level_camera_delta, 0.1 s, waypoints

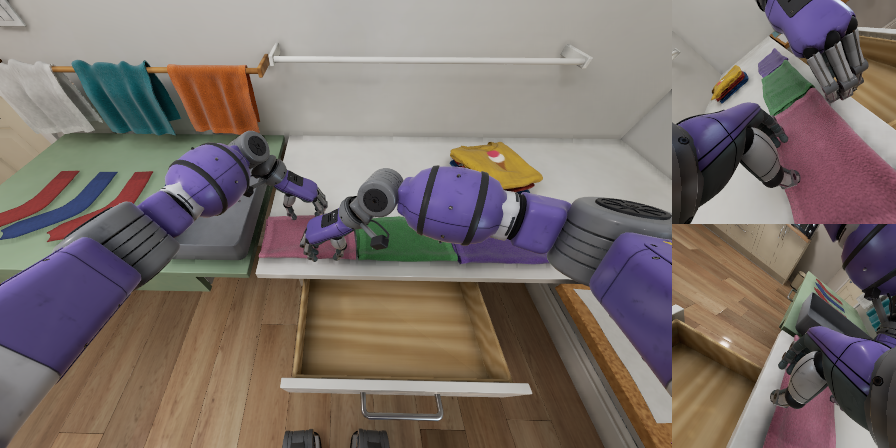R -25 492 295, 1 100 0, -100 1 6, 34, tips 15 22 125, 21 71 126, 4 71 125, -12 72 121. L -82 507 430, 0 100 0, -100 0 -1, 47, tips 16 -15 125, 21 -78 125, 4 -77 125, -13 -78 122. Base. Head 0 52. Camera 1356, 0 78 62, 100 0 0

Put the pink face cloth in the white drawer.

R486505510500503500501t500501499i500500500r500500500 L504504503500501500500t500500500i500500500m500500500 B500500500 E500500
